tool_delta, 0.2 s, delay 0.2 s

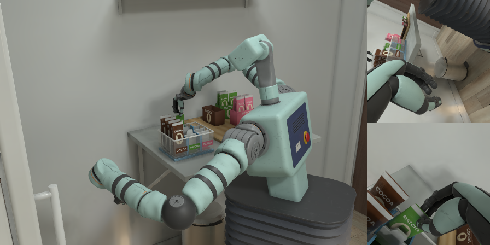R -35 537 1656, -5 100 8, -52 -9 85, 12, tips 13 28 104, 20 52 105, 6 52 105. L -211 680 1149, -20 93 30, -70 8 -71, 13, tips 12 -27 104, 21 -53 105, 5 -52 105. Base. Camera 701, -1 33 94, 100 2 0

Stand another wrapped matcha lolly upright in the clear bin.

R499501491500500500501t500499500i500500500m500500500 L500500500500500500501t500500500i500500500m500500500 B500500500
